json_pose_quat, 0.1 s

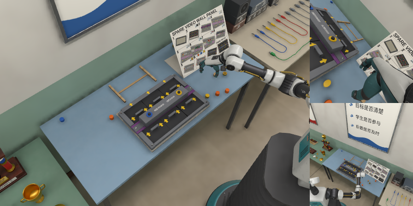R 489 -521 122, 0 -1 -100, 99 -16 0, 72, tips 15 3 124, 24 90 126, 7 90 125, -10 40 66, -21 39 59. Base. Camera 431 588 1367, 19 -54 -82, -95 -32 -1
{"arm": {"position": [0.489, -0.521, 0.122], "rotation": [0.001, 0.763, 0.647, -0.003], "gripper": 0.072, "thumb": [0.015, 0.003, 0.124], "index": [0.024, 0.090, 0.126], "middle": [0.007, 0.090, 0.125], "ring": [-0.010, 0.040, 0.066], "little": [-0.021, 0.039, 0.059]}, "base": [0.000, 0.000, 0.000]}

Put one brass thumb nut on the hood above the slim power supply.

{"arm": {"position": [0.458, -0.565, 0.122], "rotation": [0.001, 0.743, 0.670, -0.003], "gripper": 0.071}}
